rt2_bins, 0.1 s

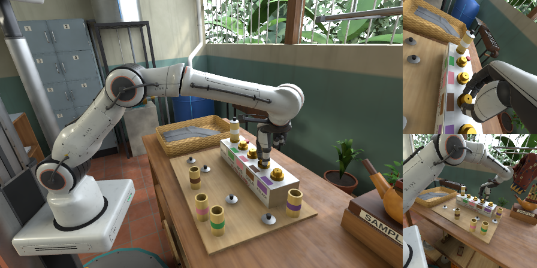R 719 131 133, -2 0 -100, 14 99 0, 23, tips 21 43 177, 34 87 179, 9 88 178, -14 57 86, -30 57 78. Base. Camera 518 -566 568, -3 91 -42, 100 0 -7

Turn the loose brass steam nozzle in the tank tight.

0 128 128 128 128 128 96 241 128 129 128 128 128 128 128 127 128 128 128 127 128 128 127 128 128 128
